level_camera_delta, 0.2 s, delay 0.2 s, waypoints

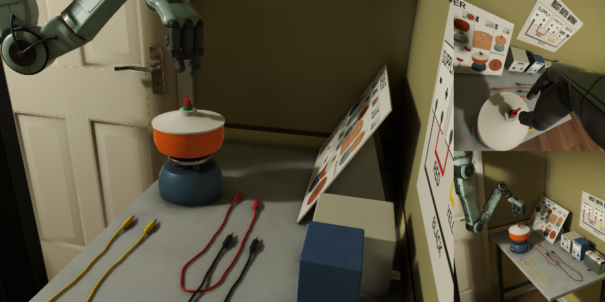R -88 183 911, 0 100 0, 54 0 -84, 18, tips 19 30 148, 20 82 150, 8 52 89, -14 49 79. Base. Camera 485, 0 38 92, 100 1 0

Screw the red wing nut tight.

R500494500500495500499t500500500i500500500m500500500r500500499 B500500501
